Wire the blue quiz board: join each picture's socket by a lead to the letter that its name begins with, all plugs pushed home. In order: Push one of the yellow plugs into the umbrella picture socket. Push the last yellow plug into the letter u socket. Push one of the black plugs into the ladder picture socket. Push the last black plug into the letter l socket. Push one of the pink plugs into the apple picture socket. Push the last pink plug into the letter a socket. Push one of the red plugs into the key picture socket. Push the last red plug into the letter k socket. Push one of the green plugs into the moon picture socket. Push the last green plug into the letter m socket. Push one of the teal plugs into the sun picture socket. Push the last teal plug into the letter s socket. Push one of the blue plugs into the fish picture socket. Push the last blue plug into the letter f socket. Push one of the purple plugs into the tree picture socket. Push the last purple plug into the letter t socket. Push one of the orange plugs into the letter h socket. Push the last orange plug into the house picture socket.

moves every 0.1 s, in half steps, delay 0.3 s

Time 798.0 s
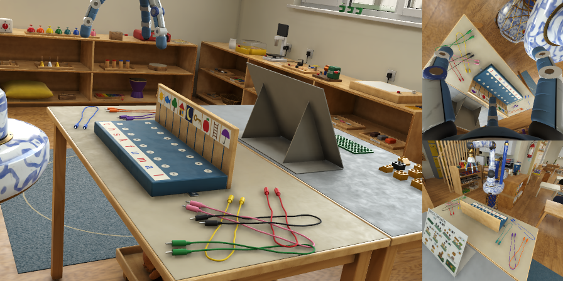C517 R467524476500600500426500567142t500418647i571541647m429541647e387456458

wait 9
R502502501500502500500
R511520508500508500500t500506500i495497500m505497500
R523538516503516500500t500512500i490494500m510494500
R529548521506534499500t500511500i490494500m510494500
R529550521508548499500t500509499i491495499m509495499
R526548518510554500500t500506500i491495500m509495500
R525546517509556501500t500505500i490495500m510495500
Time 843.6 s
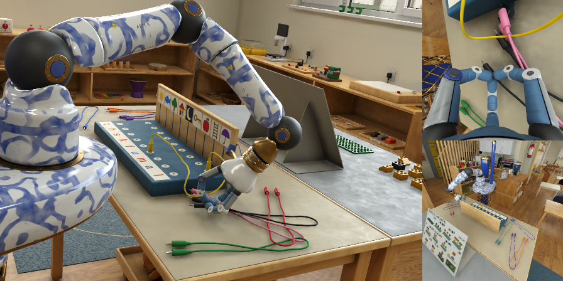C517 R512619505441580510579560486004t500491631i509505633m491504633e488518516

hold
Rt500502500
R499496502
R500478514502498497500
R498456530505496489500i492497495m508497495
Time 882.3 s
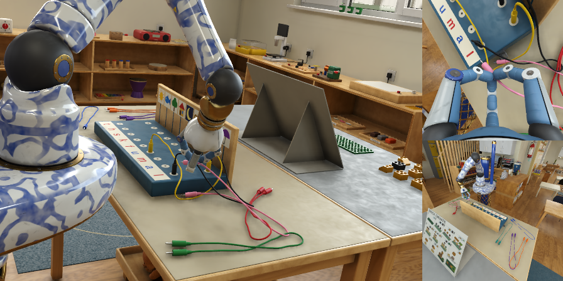C517 R501599520484586548578541453002t500492630i510503633m492503633e463483512

R499478565493474454500
R496482565492474453500e429492504
R496488568489472453500
R497494571486472454500
R496498573483474454500
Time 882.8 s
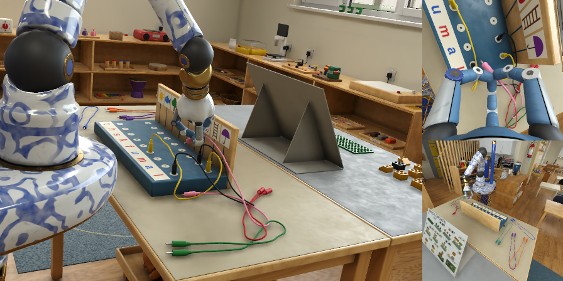C517 R501589537510588546597501476002t500492630i510503633m492503633e442472508

R494502574482474456500
R495508577479474456500
R495520577478476455500
R493542566477478457500
R492558553478480462500
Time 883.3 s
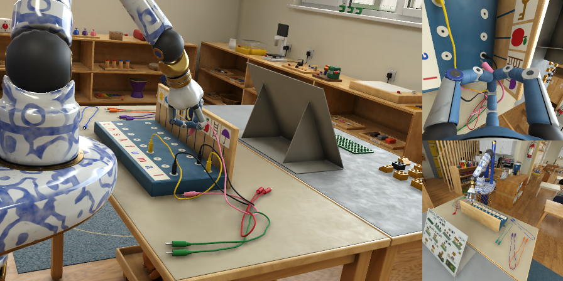C517 R501588556536585539591459505002t500492630i510503633m492503633e424477514

R495560538482484473500
R498552520490492483500
R500530507
R502510501
R500502500500498500500
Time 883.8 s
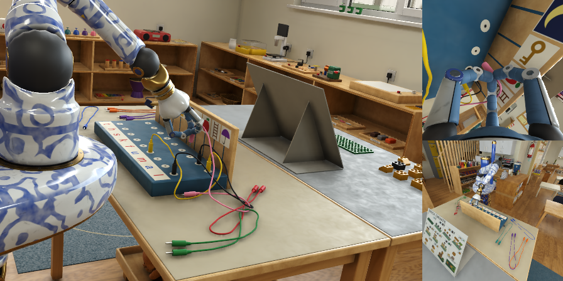C517 R500598572557576532568435533002t500492630i510503633m492503633e405500528

hold
hold
hold
hold
R498508499499496494500
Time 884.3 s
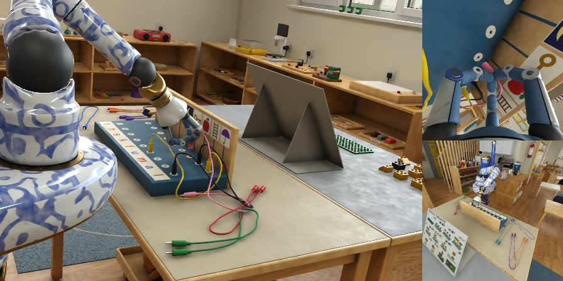C517 R500602573559574532566433535002t500492630i510503633m492503633e402507530

R497514500497494490500
R499512502499496492500
R506508499500498497500
R506508499
R503506500
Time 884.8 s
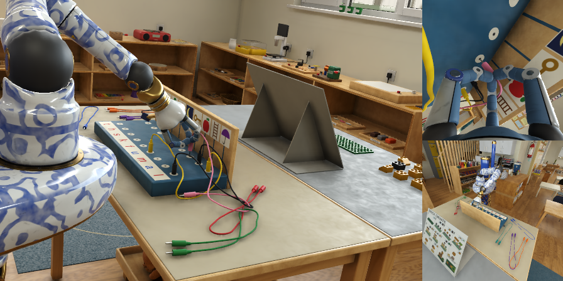C517 R499604573561572532562431537002t500492630i510503633m492503633e398512531

R500506500
R500506500
hold
hold
hold
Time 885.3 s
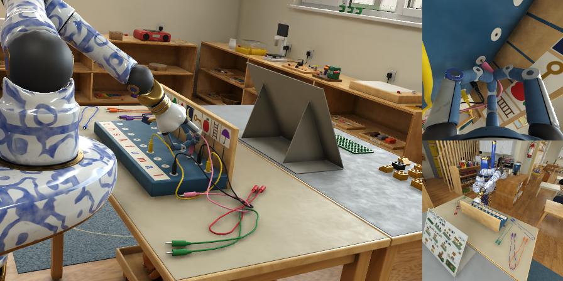C517 R500606573561572533561431538002t500492630i510504633m492503633e397516532

R500506500
R500512500
R500514500
R500514500
R500518500
R500520500
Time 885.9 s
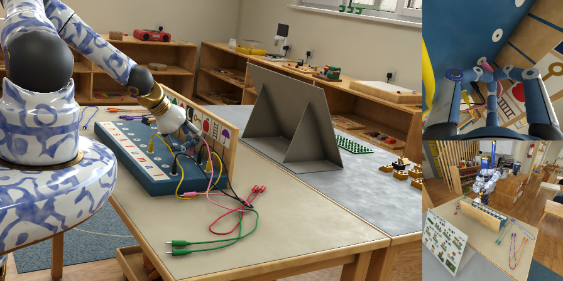C517 R500607573561572533561431538002t500493630i510504633m492503633e397518532

R500520500
R502516501
hold
hold
R502504501t500501500i491495495m509495494
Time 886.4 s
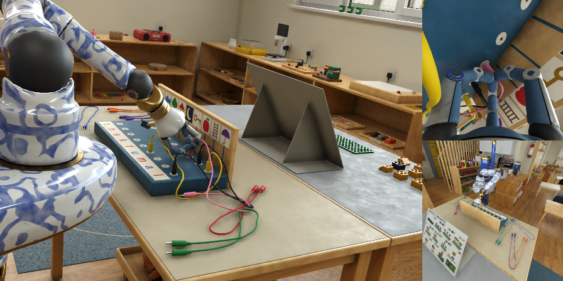C517 R500609573562572533561430537002t500494629i510505632m492504633e396520532

R500496500500500500500t500495502i498499498m501499497
R501494498t500488503i506504499m493504499
R498492499t500486504i508506500m490507500
R495486497t500487503i509507501m489508501
R493482495t500494500i505504501m494504501
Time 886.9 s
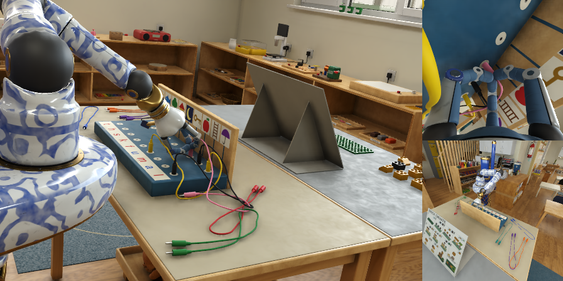C517 R500609573562572533561430537003t500492630i510504632m492504632e396520532

R489474492t500499499
R488466489t500500499i501501500m498501500
R497458476498498503500t500494500i506503500m494504500
R511454459497492508500t500489502i511506502m489506502
R525452437496482517500t500487506i514508508m486508508e537444492
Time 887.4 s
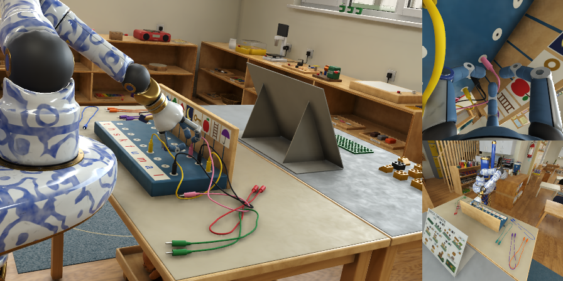C517 R498604571562571533561430537027t500478632i518511632m482510632e394516530

R532456420493472524500t500485513i512507512m484509514e570432498
R535472408494464530500t500483512i515509511m484509512
R536490403493460531500t500487507i512507507
R535504408494462530500m494503502
R532514415497468525500
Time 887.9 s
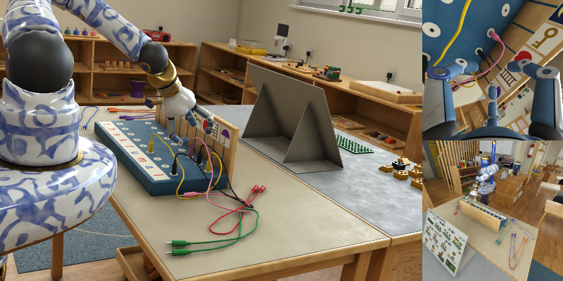C517 R502592556545580539563441550063t500461642i534520642m465520643e402501527

R523524436500480517500t500498500
R515528457500490510500t500498500
R508520479
R505506493499498502500
R500500500
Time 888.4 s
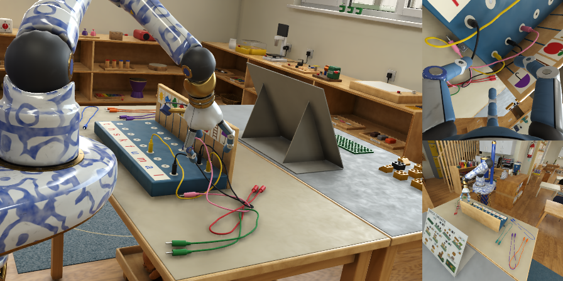C517 R509595535516588545558455568084t500451646i544525647m456525647e433495530

hold
hold
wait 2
R503518507
R506538512e512534518
R509548516
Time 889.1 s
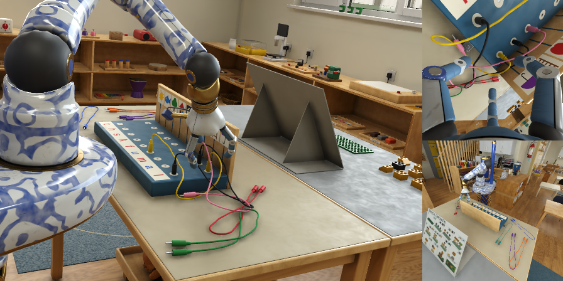C517 R510597534514588545557456569085t500450646i544525647m456525647e438497530

R507550515
R505548511
R503542507
R502532504
R501524498500500500500
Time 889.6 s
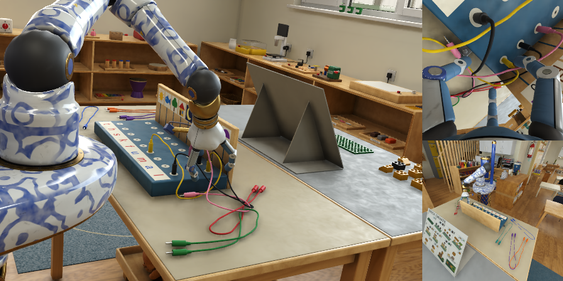C517 R511608537514588545557456569085t500450646i544525647m456525647e441504534

R502516490
R507508483
R508504474
R510504468e519514501
R509504467
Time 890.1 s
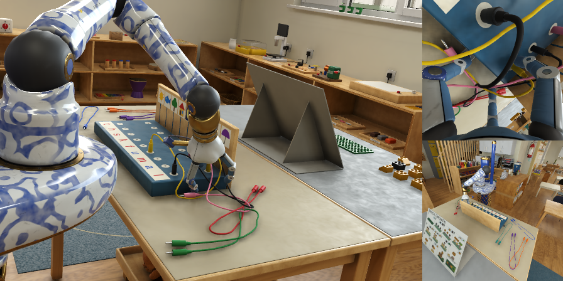C517 R512615536514588545557456569085t500450646i544525647m456525647e444511536

R506504467
R501504467
R500504466
R499502470
R498500474t500498501
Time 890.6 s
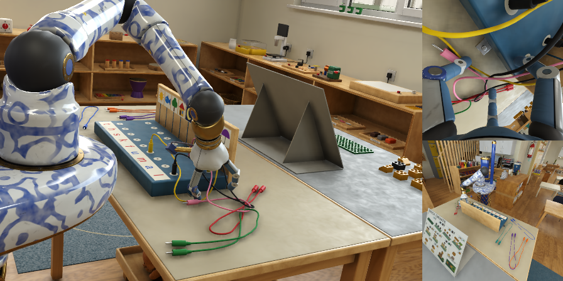C517 R514616528514588545557456569085t500450646i544525647m456525647e450513536

R499496487
R500492503
R503478507t500498500
R503464502t500498500
R504448498t500500499
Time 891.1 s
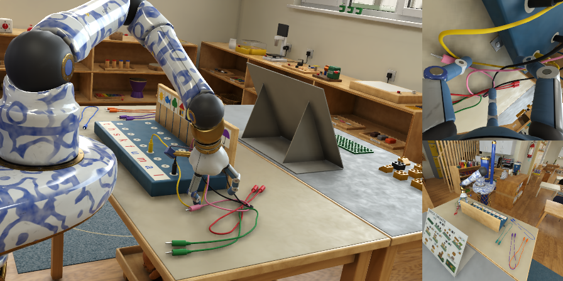C517 R514616522514588545557456569085t500450647i544525647m456525647e453514535

R502438494t500503500i498498500m502499500e482458487
R503438485500506507500t500509499i493496498m507496498e491460484
R503448478500514517500t500512494i490494493m510494493e510464478
R504464476501524530500t500512491i489494491m511494491e526470477
R503478478501534540500t500511488i489494488m511494488e539484479
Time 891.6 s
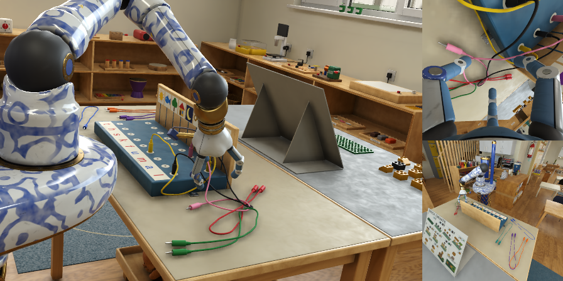C517 R514603522513588545558456569083t500450647i543525647m457524647e450505533

R503488478499538543500t500512491i490494491m510495491
R503494478496540544500i491494495m509495495
R500500478493540544500i491495498m509495498
R499504480492538543500i495497500m505497500e543518491
R501506481489538544500t500502500i496498500m504497500e541524494
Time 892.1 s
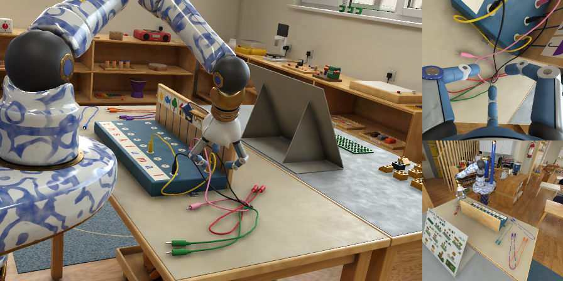C517 R515596515497590543585480548045t500470634i526515633m474515633e457499527

R501508481487540542500t500505500e543526491
R501510481486538541500t500503500i499500500m501500500e540528491
R498510482483538542500t500504499i497498498m503498498e540530491
R500512483480538542500t500501500i499500500m501500500e539534493
R499516484479538541500t500501499i498499499m502499499e537536492
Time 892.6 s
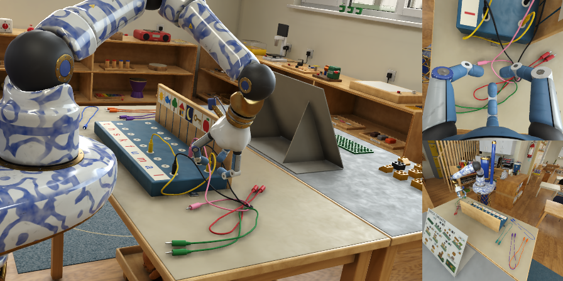C517 R514598510476589539597521512029t500476633i519511633m481511633e468503524

R500520486477536540500t500503498i495497497m505497497e536538491
R501522488476534537500t500501500i501500500m499500500e535544492
R502530494479528529500t500501501i502501501m498501501e528542495
R501534498483520520500e524526490
R500522500493510510500
